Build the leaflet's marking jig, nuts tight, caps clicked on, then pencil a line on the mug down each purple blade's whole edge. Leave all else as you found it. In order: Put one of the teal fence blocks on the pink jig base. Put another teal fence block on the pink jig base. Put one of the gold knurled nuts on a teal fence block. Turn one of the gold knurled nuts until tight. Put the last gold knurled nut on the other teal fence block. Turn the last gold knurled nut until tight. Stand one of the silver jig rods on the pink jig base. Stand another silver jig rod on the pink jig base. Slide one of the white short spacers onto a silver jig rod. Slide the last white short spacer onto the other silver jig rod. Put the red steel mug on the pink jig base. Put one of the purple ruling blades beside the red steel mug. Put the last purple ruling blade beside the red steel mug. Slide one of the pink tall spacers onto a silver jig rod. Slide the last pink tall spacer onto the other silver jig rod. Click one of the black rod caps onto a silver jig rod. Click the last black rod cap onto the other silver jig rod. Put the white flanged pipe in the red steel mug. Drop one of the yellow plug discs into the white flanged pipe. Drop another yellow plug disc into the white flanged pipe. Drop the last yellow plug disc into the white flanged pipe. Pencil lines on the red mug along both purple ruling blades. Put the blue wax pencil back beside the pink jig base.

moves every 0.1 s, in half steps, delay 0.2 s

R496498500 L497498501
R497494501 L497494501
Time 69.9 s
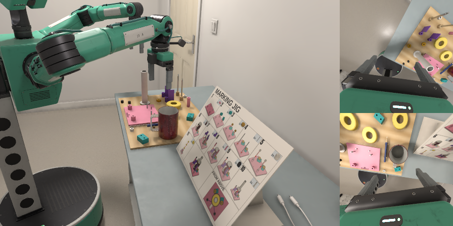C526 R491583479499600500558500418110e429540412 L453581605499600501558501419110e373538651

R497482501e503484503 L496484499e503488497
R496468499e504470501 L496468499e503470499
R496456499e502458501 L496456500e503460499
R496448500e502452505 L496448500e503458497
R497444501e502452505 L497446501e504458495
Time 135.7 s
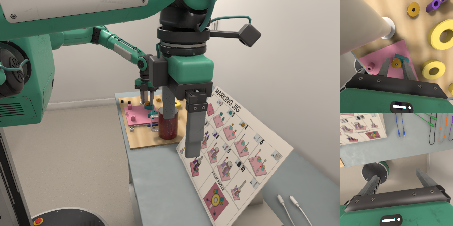C526 R504552334499600500527500404110e423509292 L472634542499600500600501491037e400555595

L497498501500394500483
L498498499501436498500
L498500499501478498500
hold
L498500499500508500500
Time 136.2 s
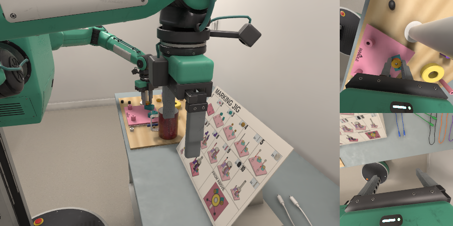C526 R504552334499600500527500404110e423509292 L472634542500600499580500559027e399557595

L498500499500550500500
L498500499500592500504e507492498
L498500499500610500500
L498500499500614500500
L498500499500614500500e510488497
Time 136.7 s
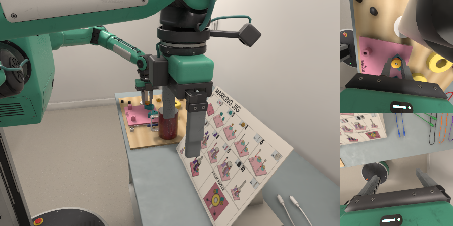C526 R504552334499600500527500404110e423509292 L472634542500600499600500506027e400555595

L498500499502614501500
L498500499502614501500
L498500499500614500500
L498500499500614500500e504492500
L497500501500614500500
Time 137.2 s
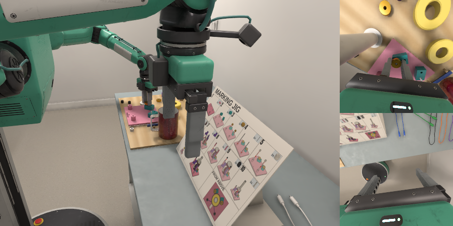C526 R504552334499600500527500404110e423509292 L472634542499600500551500414027e401554595

L497500501500614500500
L497500501500614500500e508492497
L497500501502614501500
L497500501503606499500
L497500501501566498500
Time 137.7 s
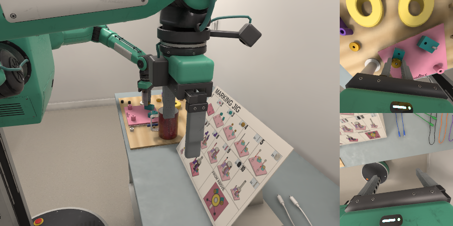C526 R504551334499600500527500404110e423509292 L472635541499600500448500415027e402551595

hold
hold
L497498501500500500500
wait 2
L497498501500500500510
hold
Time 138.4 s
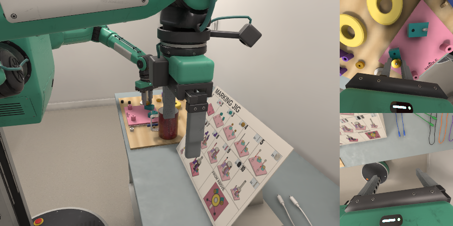C526 R504552334499600500527500404110e423509292 L472635541500600500425500433027e401551595

hold
hold
L499500502500492500500
L499500502500452500500e508498497
L498498499500408500500
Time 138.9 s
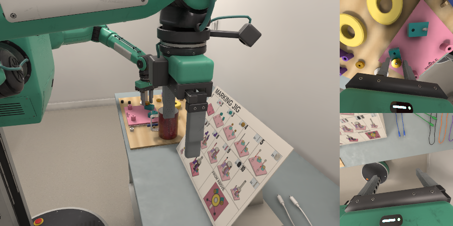C526 R504552334499600500527500404110e423509292 L472635542500600500427500432037e401551595

L498498499500390500500
L497500501498386499500e501510498
L497500501498386499500
L497498501500386500500
L497498501500386500500e500506500
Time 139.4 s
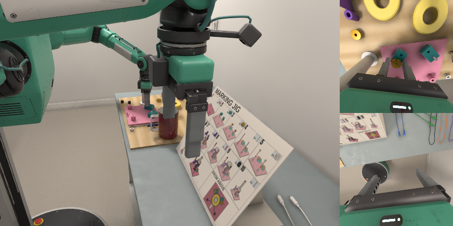C526 R504551334499600500527500404110e423509292 L472635542499600500517500401037e401553595

L497498501500386500500
L497498501498386499500e497502501
L498500499498386499500
L498500499500388500500
L497498501500388500500
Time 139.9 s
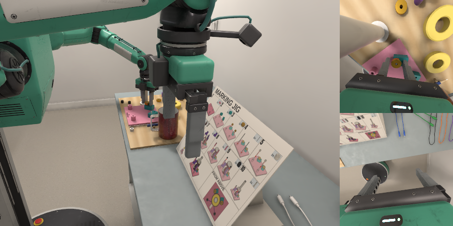C526 R504551334499600500527500404110e423509292 L472635542499600499595500470037e400554595

L497498501500386500500e498508499
L497500501500394500483
L498498499501434498500
hold
hold
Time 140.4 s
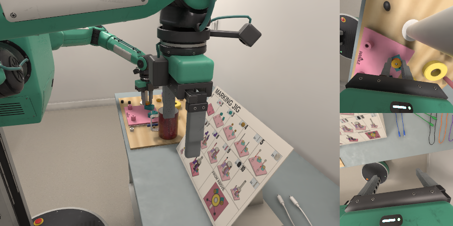C526 R504552334499600500527500404110e423509292 L472635542500600499581500558027e399557595

L498498499500508500500
L498498499500548500504e507492498
L500500500500592500500
L498500499500610500500
L498500499500614500500e507490498
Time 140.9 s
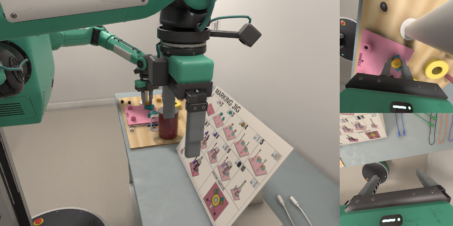C526 R504552334499600500527500404110e423509292 L472635542500600500596500527027e400556595

L498500499500614500500
L498500499500614500500
L498500499500614500500e504494500
L498500499500614500500
L498500499500614500500
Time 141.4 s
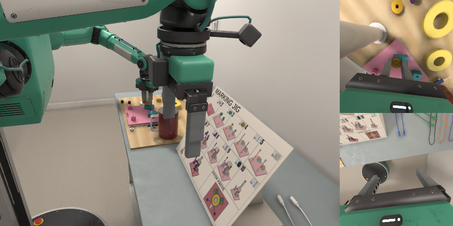C526 R504552334499600500527500404110e423509292 L472635542499600500569500427027e401554595

L497500501500614500500e508492497
L497500501500614500500
L497500501501616498500
L497498501501616498500e508492497
L500498500502608501500
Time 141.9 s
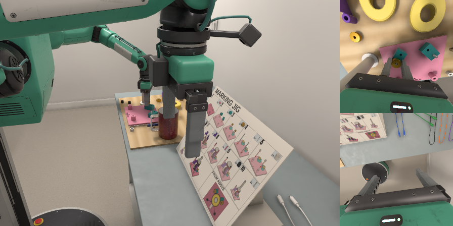C526 R504552334499600500527500404110e423509292 L472635542500600500468500405028e401552595

L500498500502568501500
L497498501
hold
hold
L497498501501502498510
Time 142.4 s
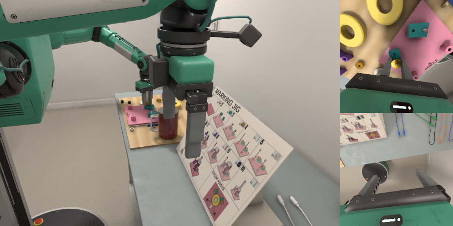C526 R504552334499600500527500404110e423509292 L473635541499600500426500433027e402551595

hold
L497498501500500500500
hold
L499488502
L497468501
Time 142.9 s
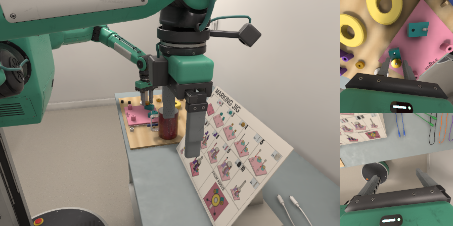C526 R504552334499600500527500404110e423509292 L472635542500600501425500434037e402551595

L505464504500490500505
L521474512501472503500
L533488519503458503500
L537498520503452503500e534498485
L533502521502452505500e531498486
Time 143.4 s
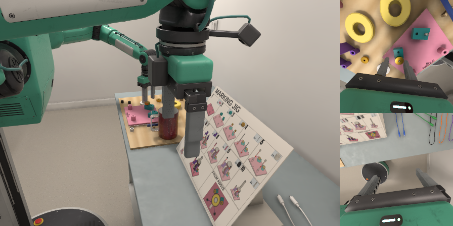C526 R504551334499600500527500404110e423509292 L477628544498600502439500421042e404549594

L526500523503456503500e521500491
L523500530503450503500e515502493
L527502542500432506500e519506490
L524502554499416508500e514508492
L518504560499412508500e508502497
